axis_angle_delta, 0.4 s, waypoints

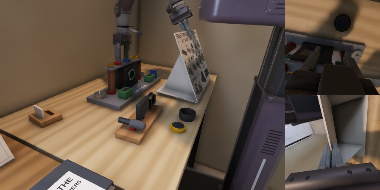R 216 -220 262, -50 4 -87, 86 -7 -50, 7. L 505 -75 132, 0 0 -100, -9 -100 0, 66. Base. Camera 86 725 331, 32 -86 -40, -93 -37 5

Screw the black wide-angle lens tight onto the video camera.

right position: -0.4 -6.2 0.0; rotation: -0.64 0.18 0.74 0.7; gripper: 0.0
left position: 0.0 0.0 0.0
base: 0.0 0.0 0.0
